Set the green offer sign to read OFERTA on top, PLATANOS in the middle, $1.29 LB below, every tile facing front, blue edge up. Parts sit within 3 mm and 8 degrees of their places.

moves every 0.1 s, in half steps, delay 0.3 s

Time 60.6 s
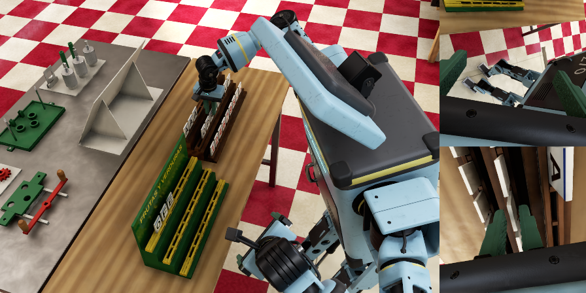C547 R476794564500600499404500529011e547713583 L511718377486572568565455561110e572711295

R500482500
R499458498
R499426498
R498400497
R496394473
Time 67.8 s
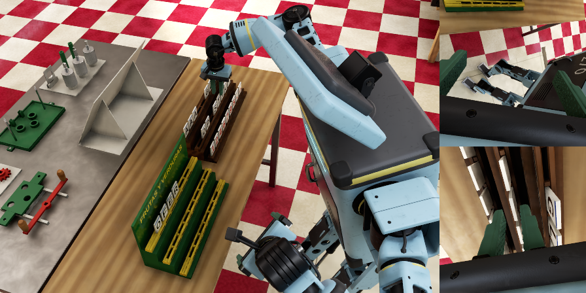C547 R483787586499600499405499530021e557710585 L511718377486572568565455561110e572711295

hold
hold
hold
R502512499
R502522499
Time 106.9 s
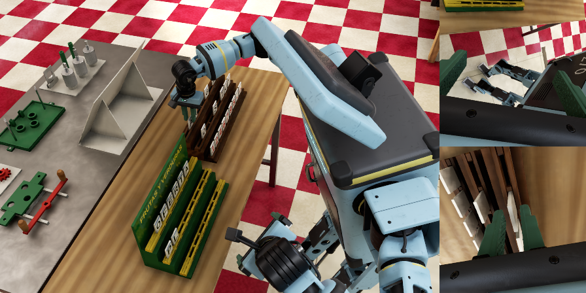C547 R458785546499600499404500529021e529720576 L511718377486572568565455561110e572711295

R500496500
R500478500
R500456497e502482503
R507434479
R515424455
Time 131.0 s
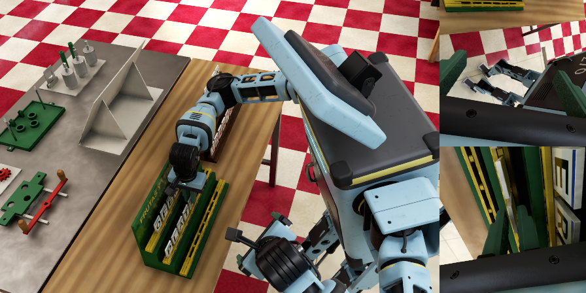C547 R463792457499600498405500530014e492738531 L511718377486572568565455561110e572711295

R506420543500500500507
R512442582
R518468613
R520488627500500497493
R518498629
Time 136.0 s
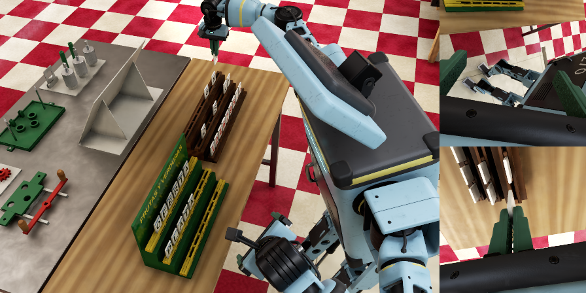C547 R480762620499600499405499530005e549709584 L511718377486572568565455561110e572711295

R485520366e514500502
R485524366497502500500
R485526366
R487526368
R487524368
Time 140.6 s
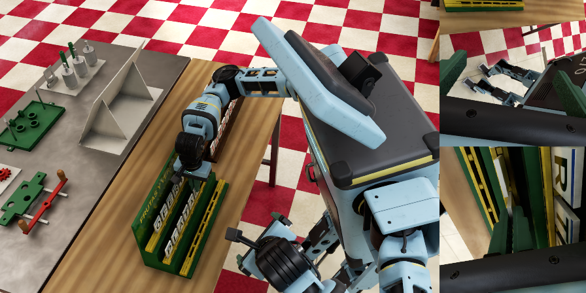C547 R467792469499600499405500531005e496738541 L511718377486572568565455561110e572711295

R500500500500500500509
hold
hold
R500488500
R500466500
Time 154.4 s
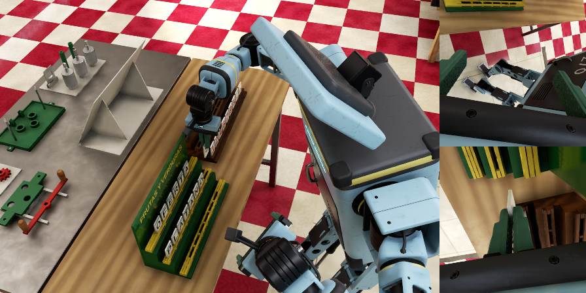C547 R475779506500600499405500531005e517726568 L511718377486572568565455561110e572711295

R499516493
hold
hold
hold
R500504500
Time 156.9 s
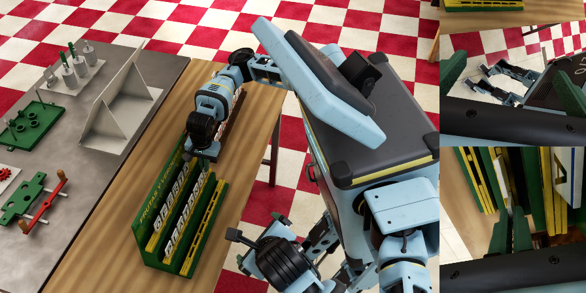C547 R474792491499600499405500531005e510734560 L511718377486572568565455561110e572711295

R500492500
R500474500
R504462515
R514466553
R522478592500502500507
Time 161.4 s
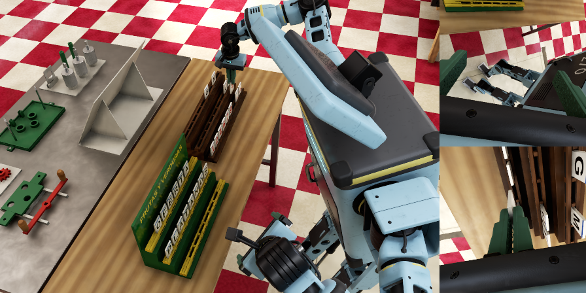C547 R497774586499600499405499530005e570696584 L511718377486572568565455561110e572711295

R469504368e440538505
R471506367
R474506367
R474506367498502501500
R472506369
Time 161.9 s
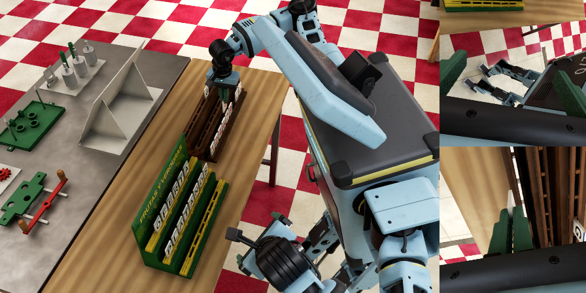C547 R490772552500600499405500530005e561701585 L511718377486572568565455561110e572711295

R472504369
R472504369499500498500
R472504369e385562433
R472506369e388552420
R474504367
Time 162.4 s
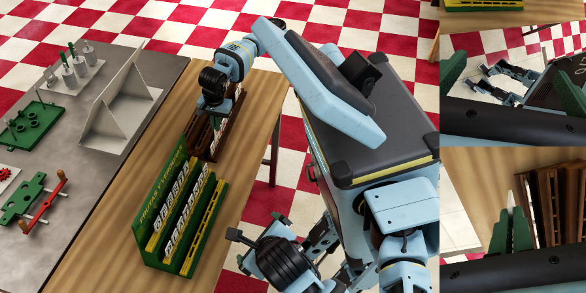C547 R484773521499600499405500530005e535718579 L511718377486572568565455561110e572711295

R475506369
R474504367
R474504367
R475504369498500501500e429498388
R475504369e439486388
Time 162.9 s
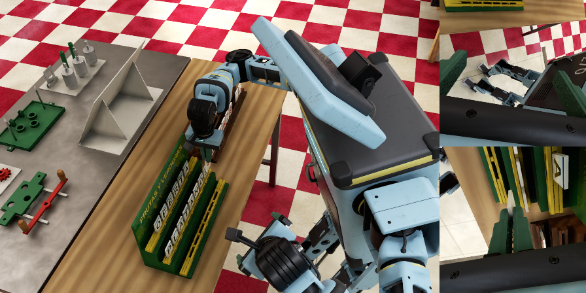C547 R476774483500600498405501531005e507733557 L511718377486572568565455561110e572711295

R473504370e451492381
R473508370
R474518375
R477542385
R481566402
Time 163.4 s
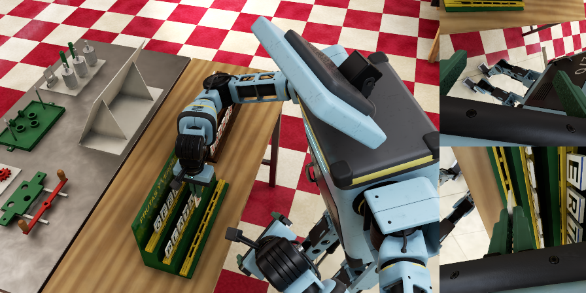C547 R470776447501600498405501531005e489734526 L511718377486572568565455561110e572711295

R486580434
R493578465
R497564487
R499544498
R498522501500500500500
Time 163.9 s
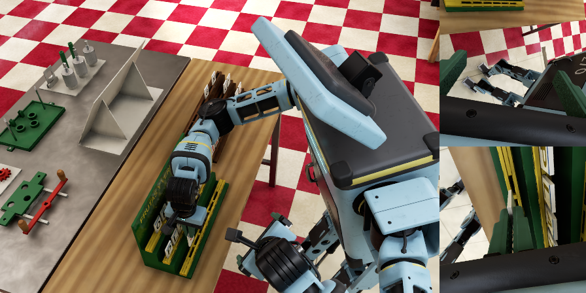C547 R465790422501600498405501531005e486738498 L511718377486572568565455561110e572711295

hold
R500500500
hold
hold
R498504501
R497508500501500502500
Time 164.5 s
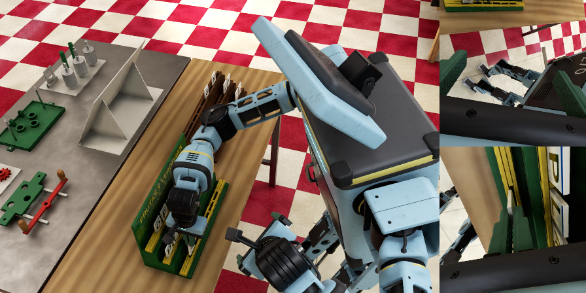C547 R465797421501600498405501531005e488742496 L511718377486572568565455561110e573711295

R497512500
R499512498
R500512500
R500512500
R500512500
R501512502
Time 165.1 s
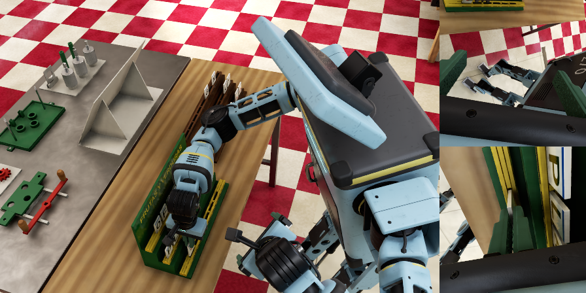C547 R464800421500600498405500531005e488743495 L511718377486572568565455561110e573711295

R501512502
R501510502
R500506500
hold
hold
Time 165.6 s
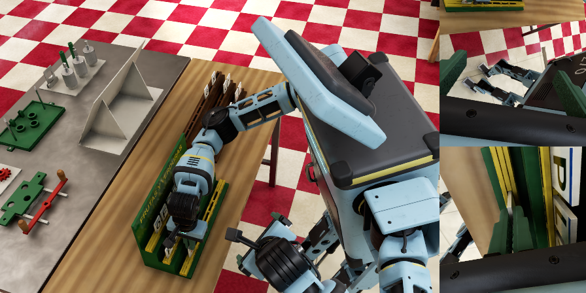C547 R464803421500600498405500531005e489744495 L511718377486572568565455561110e573711295

R500500500
hold
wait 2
R500500500500500500510
R500500500500500500509
hold
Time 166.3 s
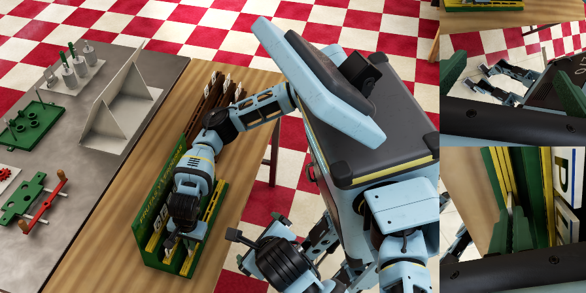C547 R464803421500600498405500531005e489744495 L511718377486572568565455561110e572711295

hold
R500492500
R500474500
R500450510
R503430536
R508428568500500500507
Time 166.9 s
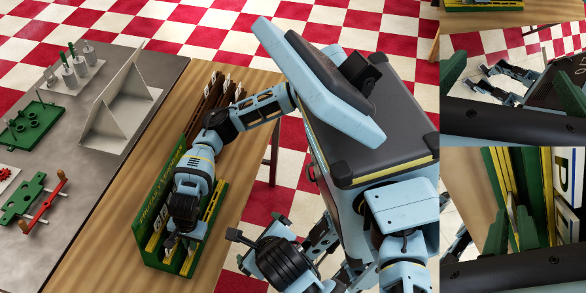C547 R464803421500600498405500531014e489744495 L511718377486572568565455561110e572711295

R514446601
R517468624
R518478632
R519482633
R519484633500500497500
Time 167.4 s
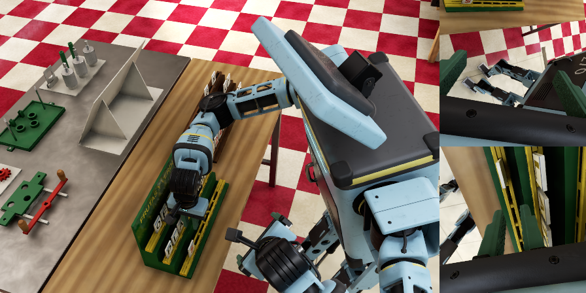C547 R466787434499600498405500531021e487738510 L511718377486572568565455561110e573711295

R519486633
R519484633
R519484633
R519484633
R519486633
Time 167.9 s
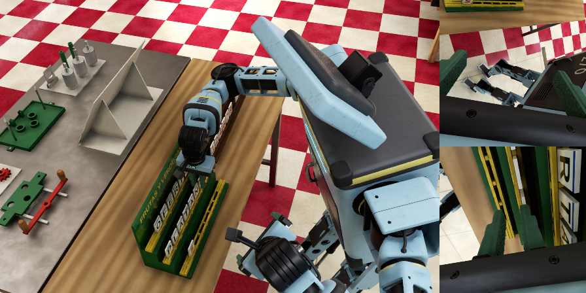C547 R470782469499600498405500531021e497734543 L511718377486572568565455561110e573711295

R519486633
R518500629502498499500
R516526620
R514554601
R510572567
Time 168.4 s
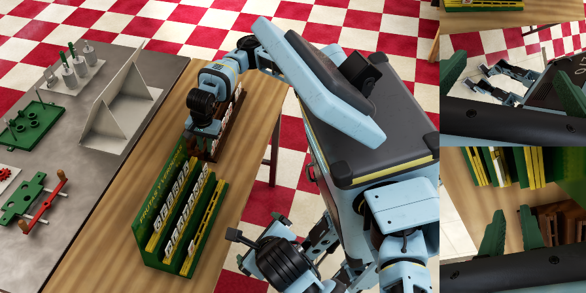C547 R475778502499600498405500531021e519725570 L511718377486572568565455561110e573711295

R506572533
R503556513
R501534504
R500516500
hold
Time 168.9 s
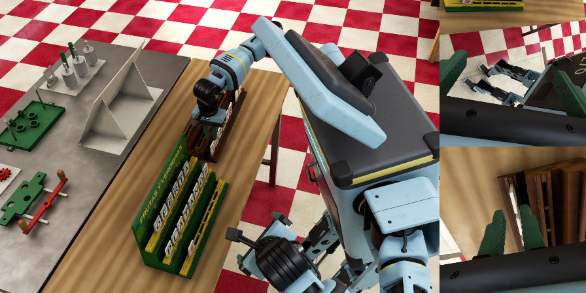C547 R478792527500600498405500530021e534721579 L511718377486572568565455561110e573711295

hold
R499512498
R499524498
R500530500
R500530500501500502500
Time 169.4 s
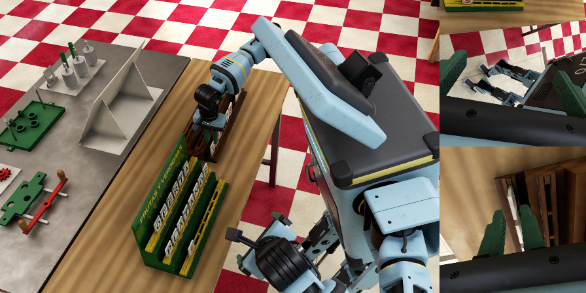C547 R478796528500600499405500530021e534722578 L511718377486572568565455561110e573711295

R500522500
R502512499500500500480
hold
hold
hold
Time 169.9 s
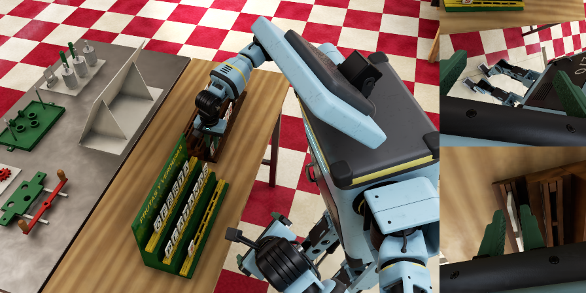C547 R478803527499600499405500530021e533725577 L511718377486572568565455561110e572711295

R498496501
R498476501
R500452500
R499418498
R497394492
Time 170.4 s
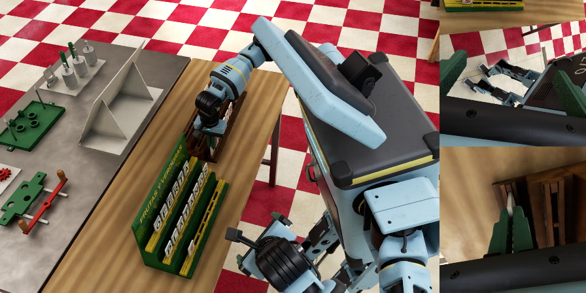C547 R478803527499600499405500530005e533725577 L511718377486572568565455561110e572711295

R495392465
R492410429e454498481
R486446396
R482478374499502498500
R483498363
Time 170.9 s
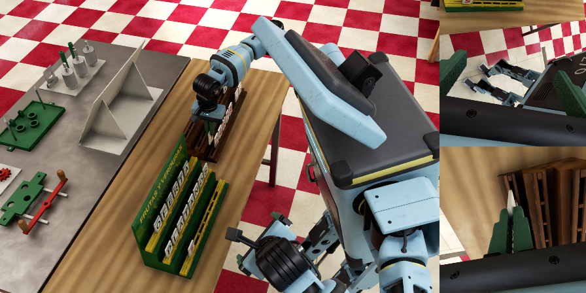C547 R478782525499600499405499530005e534719579 L512718377486572568565455561110e572711295

R484502362
R486504363
R484506364e417524395
R484506364e424516389
R484504364
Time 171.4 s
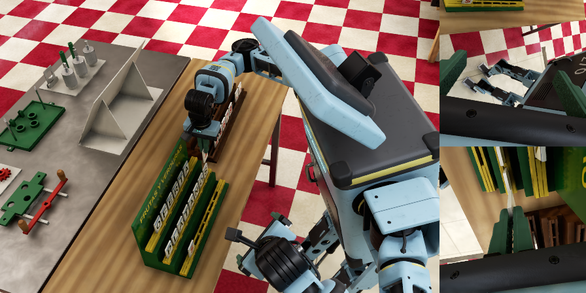C547 R474775493500600499405500531005e509728562 L511718377486572568565455561110e572711295

R484508364
R485514366
R488538379
R489564396
R492580429
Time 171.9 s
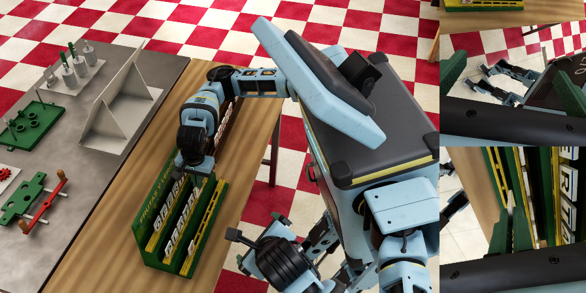C547 R470776456501600499405501531005e490733531 L511718377486572568565455561110e572711295

R496582463
R497566487
R499544496
R500520500
hold
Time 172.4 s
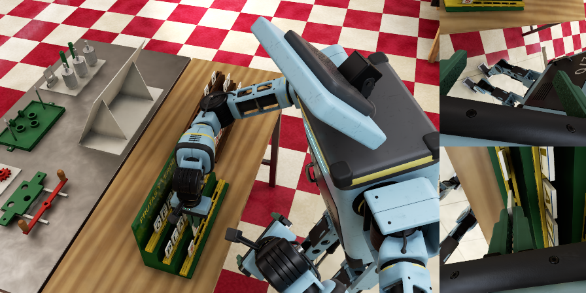C547 R468792433501600499405501531005e487740508 L511718377486572568565455561110e572711295

hold
R500500500
hold
R499504498
R499508496
R499510496
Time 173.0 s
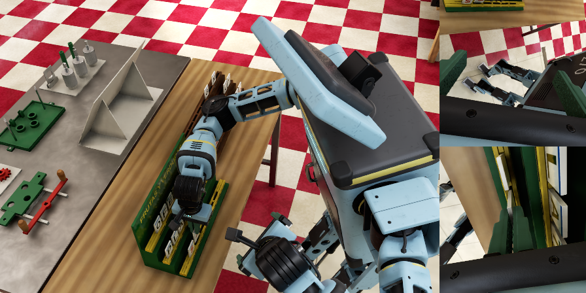C547 R468797432500600498405501531005e488743508 L511718377486572568565455561110e572711295

R499510498
R500512500
R500512500
R500512500
R499514498500500500500
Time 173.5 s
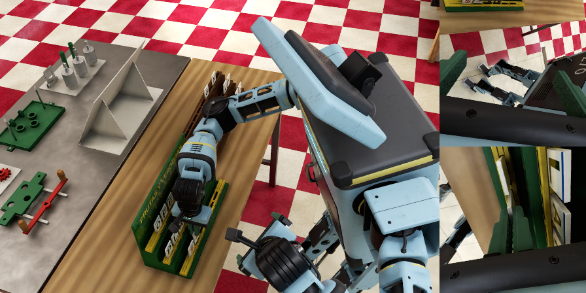C547 R467800431500600498405501531005e489744507 L511718377486572568565455561110e572711295

R499514498
R502512499
R502508499
hold
hold
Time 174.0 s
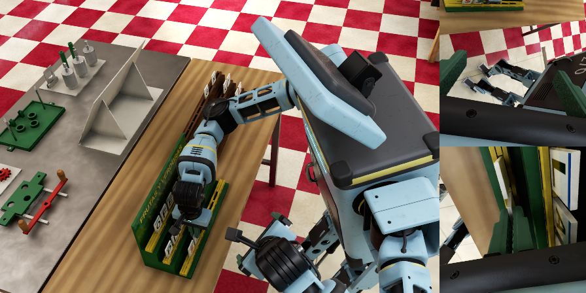C547 R467803432501600499405501531005e489745506 L511718377486572568565455561110e572711295

R500500500500500500500
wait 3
R500500500500500500510
R500500500500500500509
hold
hold
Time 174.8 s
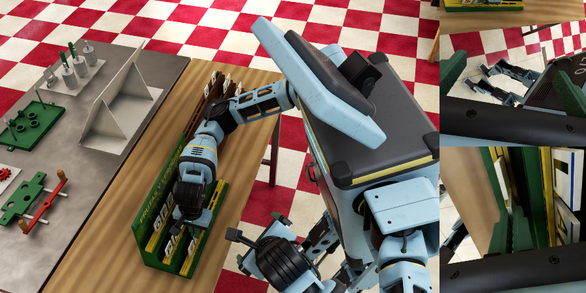C547 R468803432500600499405500531005e489745506 L511718377486572568565455561110e572711295

R500496500
R499478498
R500456503
R503430523
R509418549499500498507
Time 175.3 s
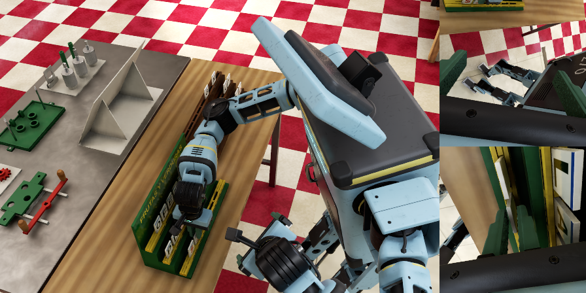C547 R468803432500600499405501531014e489745506 L511718377486572568565455561110e572711295

R517436586
R525468618
R527490634
R529498636
R529500636
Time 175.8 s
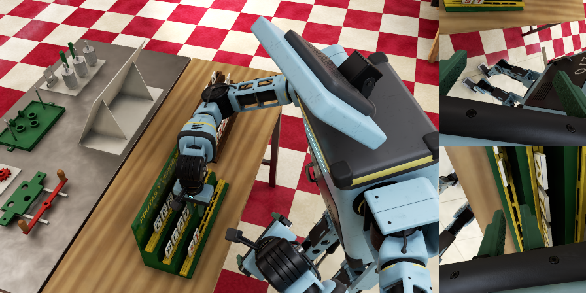C547 R470786445500600498405501531021e488738518 L511718377486572568565455561110e573711295

R528502638
R528502638
R529500636
R529500636
R529500636
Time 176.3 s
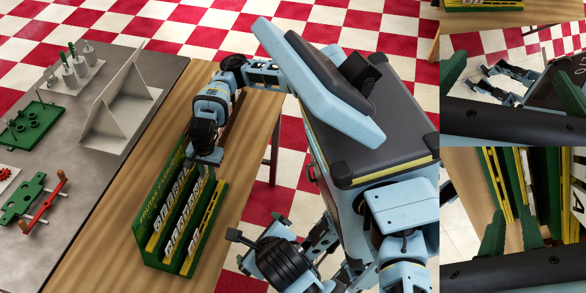C547 R477785481500600498405500531021e503734552 L511718377486572568565455561110e573711295

R529500636
R526500635
R527500634
R529500636
R529498636501500502500
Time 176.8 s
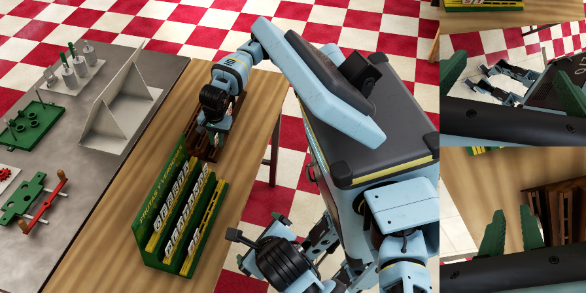C547 R485786518500600498405501531021e530722577 L511718377486572568565455561110e573711295

R529498636e590446513
R529500636
R529500636
R529500636
R529500636500498500500
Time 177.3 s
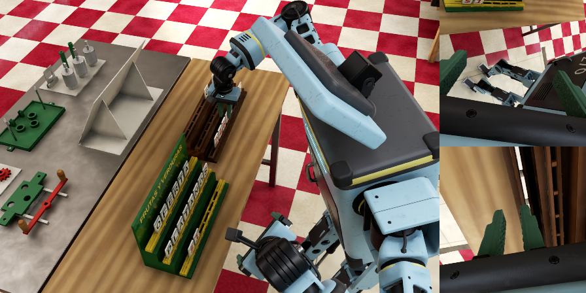C547 R492786554499600498405500531021e556706585 L511718377486572568565455561110e573711295

R529506633e524492499
R528516626e513504500
R521532603e497512502
R517544576
R508544542
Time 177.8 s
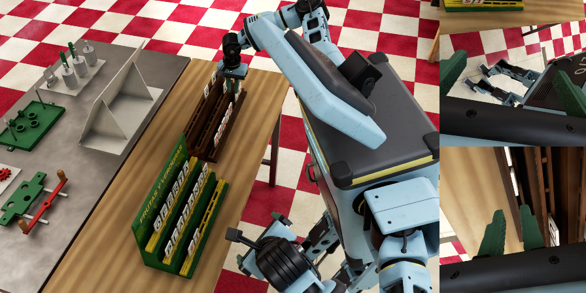C547 R499787590499600498405499530021e568698584 L511718377486572568565455561110e573711295

R505538516502500499500
R501520504
hold
hold
hold
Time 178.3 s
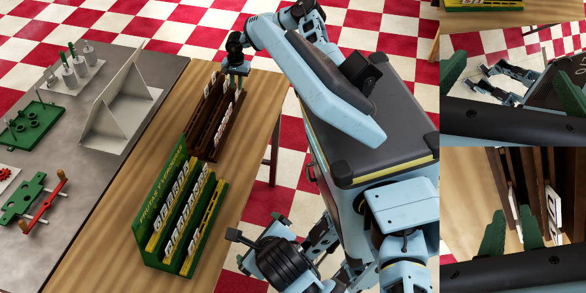C547 R502797604499600498405500530021e566702585 L511718377486572568565455561110e573711295

hold
R499512498
R499524498500498500500
R500532500
R498530501
R500522500
R500510500500500500480
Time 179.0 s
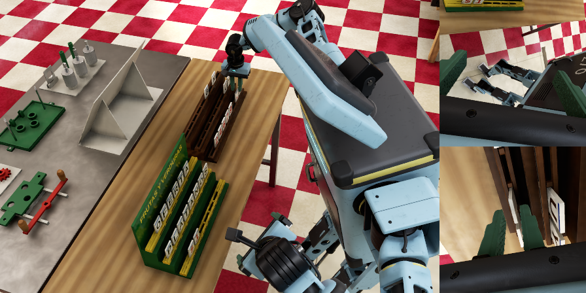C547 R501800604499600498405500530021e564703585 L511718377486572568565455561110e573711295

hold
R500502500
hold
R500498500
R500480500
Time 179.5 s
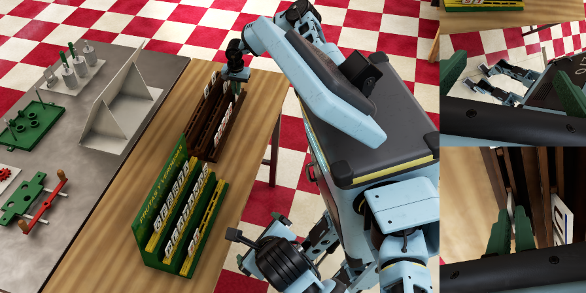C547 R501804604499600498405500530005e562704585 L511718377486572568565455561110e573711295

R499454498
R497424487
R494410469e540474496
R485426433e530482496
R478456395500502500500e513488497
